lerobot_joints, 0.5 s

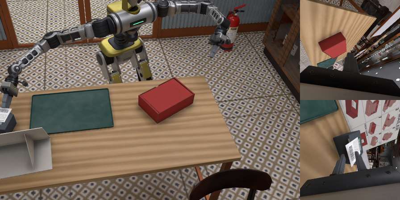R joints 116 129 -108 61 -64 31 -138, 140 -855 81, 66 -59 -47, 35 -32 88, 30. L joints 82 67 -71 96 120 -55 -92, 529 228 231, 43 -71 -56, 74 -8 67, 0. Torso joints 322. Base. Camera 1503 -979 1377, -55 44 -71, 58 81 5
{"right_j1.pos": 116.5, "right_j2.pos": 128.9, "right_j3.pos": -108.4, "right_j4.pos": 60.7, "right_j5.pos": -64.1, "right_j6.pos": 31.3, "right_j7.pos": -138.1, "right_grip.pos": 27, "left_j1.pos": 82.5, "left_j2.pos": 67.3, "left_j3.pos": -70.6, "left_j4.pos": 95.7, "left_j5.pos": 120.2, "left_j6.pos": -55.3, "left_j7.pos": -92.1, "left_grip.pos": 0, "t1.pos": 322.0, "forward.pos": 0.0, "left.pos": 0.0, "turn_left.pos": 0.0}

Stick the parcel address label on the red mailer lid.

{"right_j1.pos": 117.4, "right_j2.pos": 128.6, "right_j3.pos": -108.8, "right_j4.pos": 60.0, "right_j5.pos": -63.9, "right_j6.pos": 31.1, "right_j7.pos": -138.8, "right_grip.pos": 0, "left_j1.pos": 82.5, "left_j2.pos": 67.2, "left_j3.pos": -70.6, "left_j4.pos": 95.7, "left_j5.pos": 120.2, "left_j6.pos": -55.2, "left_j7.pos": -92.1, "left_grip.pos": 0, "t1.pos": 321.9, "forward.pos": -0.1, "left.pos": 0.0, "turn_left.pos": 0.0}
